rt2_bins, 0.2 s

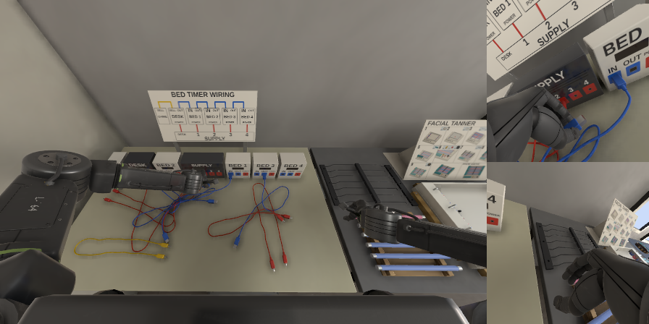R 359 -380 133, 10 10 -99, 71 -71 0, 27, tips 13 19 104, 17 59 105, 3 59 105, -11 59 102, -23 62 91. L 523 167 70, 3 -14 -99, -97 -26 1, 10, tips 14 -28 104, 14 -50 106, 3 -50 105, -10 -50 101, -24 -44 92. Base. Head 0 50. Camera 130 -1 705, 64 0 -77, 0 -100 0

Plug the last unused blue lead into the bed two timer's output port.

0 128 128 128 128 128 128 167 128 128 128 128 128 128 128 128 128 128 128 128 128 128 128 142 165 128 127 127 187 255 128 128 128 128 128 128 128 128 128 128 128 128 128 128 128 128 128 128 128 128
